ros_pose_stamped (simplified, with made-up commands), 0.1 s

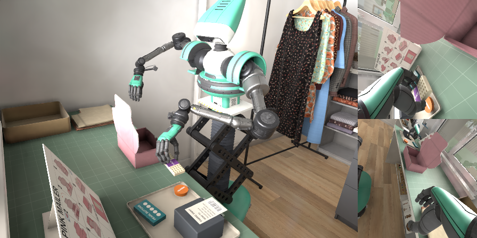R 340 -386 900, -1 0 -100, 64 77 -1, 51, tips 15 14 125, 21 80 125, 4 80 125, -12 80 122, -27 82 109. L 515 294 871, 1 42 -91, -100 1 -1, 42, tips 15 -18 124, 21 -76 126, 3 -74 125, -12 -68 122, -27 -70 110. Base. Camera 991 1095 1440, -50 -77 -39, -85 53 3
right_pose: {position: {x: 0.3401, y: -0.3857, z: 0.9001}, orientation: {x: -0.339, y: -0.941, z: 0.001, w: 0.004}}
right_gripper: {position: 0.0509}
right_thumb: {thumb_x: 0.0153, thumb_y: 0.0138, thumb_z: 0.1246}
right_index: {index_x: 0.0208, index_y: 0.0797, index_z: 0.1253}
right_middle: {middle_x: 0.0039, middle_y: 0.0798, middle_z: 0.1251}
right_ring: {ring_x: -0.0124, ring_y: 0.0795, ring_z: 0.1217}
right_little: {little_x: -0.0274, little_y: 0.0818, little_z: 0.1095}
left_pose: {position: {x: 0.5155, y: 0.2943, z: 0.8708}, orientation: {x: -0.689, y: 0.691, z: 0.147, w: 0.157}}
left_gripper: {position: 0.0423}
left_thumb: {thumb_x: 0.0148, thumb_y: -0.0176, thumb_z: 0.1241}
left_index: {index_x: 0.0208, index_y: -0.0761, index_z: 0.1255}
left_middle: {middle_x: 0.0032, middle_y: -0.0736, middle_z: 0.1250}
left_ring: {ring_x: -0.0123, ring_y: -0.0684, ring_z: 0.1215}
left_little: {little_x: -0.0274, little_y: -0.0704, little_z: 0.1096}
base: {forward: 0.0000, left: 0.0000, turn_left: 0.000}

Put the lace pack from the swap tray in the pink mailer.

right_pose: {position: {x: 0.3407, y: -0.3860, z: 0.8996}, orientation: {x: -0.339, y: -0.941, z: 0.001, w: 0.004}}
right_gripper: {position: 0.0512}
right_thumb: {thumb_x: 0.0154, thumb_y: 0.0136, thumb_z: 0.1246}
right_index: {index_x: 0.0217, index_y: 0.0803, index_z: 0.1253}
right_middle: {middle_x: 0.0038, middle_y: 0.0798, middle_z: 0.1250}
right_ring: {ring_x: -0.0124, ring_y: 0.0797, ring_z: 0.1217}
right_little: {little_x: -0.0273, little_y: 0.0820, little_z: 0.1094}
left_pose: {position: {x: 0.5143, y: 0.2375, z: 0.8695}, orientation: {x: -0.686, y: 0.695, z: 0.149, w: 0.156}}
left_gripper: {position: 0.0274}
left_thumb: {thumb_x: 0.0162, thumb_y: -0.0398, thumb_z: 0.1193}
left_index: {index_x: 0.0201, index_y: -0.0604, index_z: 0.1225}
left_middle: {middle_x: 0.0037, middle_y: -0.0665, middle_z: 0.1233}
left_little: {little_x: -0.0273, little_y: -0.0703, little_z: 0.1095}
base: {forward: 0.0001, left: 0.0000, turn_left: 0.000}
